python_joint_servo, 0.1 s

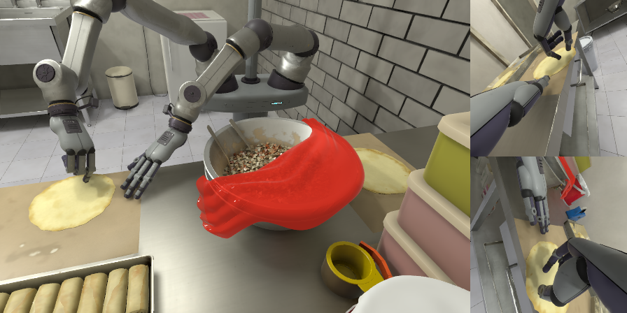R joints 46 38 91 -127 -27 41, 535 -579 27, 17 -27 -95, 81 59 -2, 7, tips 17 31 137, 24 71 138, 5 36 99, -11 30 88. L joints -50 86 59 -61 16 56, 523 -377 -21, 6 -6 -100, -70 71 -8, 34, tips 61 -114 82, 33 -159 106, 6 -169 112, -22 -162 105. Camera 1119 -273 486, -79 14 -60, 16 99 2
right.servo_j([0.810, 0.655, 1.595, -2.220, -0.467, 0.711])
right.gripper.move(0.007)
right.move_thumb(0.017, 0.031, 0.137)
right.move_index(0.024, 0.071, 0.138)
right.move_middle(0.005, 0.036, 0.099)
right.move_ring(-0.011, 0.030, 0.088)
left.servo_j([-0.864, 1.499, 1.032, -1.067, 0.273, 0.975])
left.gripper.move(0.034)
left.move_thumb(0.061, -0.114, 0.082)
left.move_index(0.033, -0.159, 0.106)
left.move_middle(0.006, -0.169, 0.112)
left.move_ring(-0.022, -0.162, 0.105)

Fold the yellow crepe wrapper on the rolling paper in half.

right.servo_j([0.807, 0.670, 1.584, -2.213, -0.463, 0.705])
right.gripper.move(0.006)
right.move_ring(-0.011, 0.030, 0.089)
left.servo_j([-0.869, 1.498, 1.036, -0.999, 0.289, 0.917])
left.gripper.move(0.030)
left.move_thumb(0.062, -0.114, 0.082)
left.move_index(0.034, -0.158, 0.106)
left.move_middle(0.005, -0.163, 0.119)
